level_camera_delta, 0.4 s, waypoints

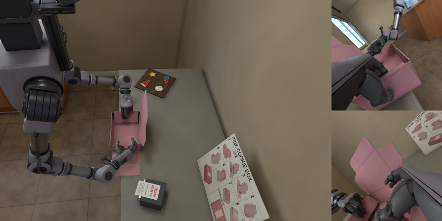R -132 1150 731, -10 15 98, 98 -13 12, 65, tips 15 6 124, 24 87 125, 5 87 125, -11 40 66, -27 38 59. L -165 1203 962, 5 96 -28, -12 29 95, 28, tips 15 -27 123, 23 -70 125, 5 -69 125, -12 -43 56, -28 -39 52. Base. Camera 1252, 6 76 65, 100 -8 0

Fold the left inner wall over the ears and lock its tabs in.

R500514500502502503500t500500500i500500500m500500500r500500499l500500500 L496500500501499502485t501497500i500504500m500507499r500501503l500501500 B500500500
